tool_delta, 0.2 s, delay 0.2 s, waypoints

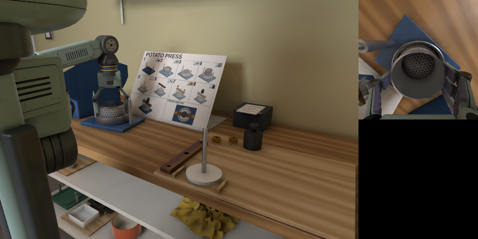R -268 294 981, 0 100 0, -97 0 -26, 99. Base. Camera 356, 0 33 94, 100 0 0

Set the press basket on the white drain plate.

R500500501500500500514 B500500500
